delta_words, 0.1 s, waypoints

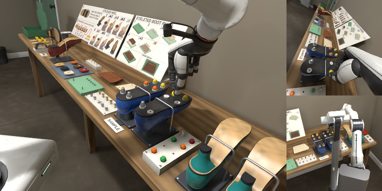R 125 273 564, 0 100 -2, -19 2 98, 0, tips 22 52 177, 23 81 178, 9 62 99, -14 58 88, -30 57 79. Base. Camera 458, 3 48 88, 100 -6 0

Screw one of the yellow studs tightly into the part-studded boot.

R right 25 down 10 away 89 tipaway 1 ccw 27 tipleft 1 open 1t500506498i501494498m500500500r500500500l501500500 B500500500
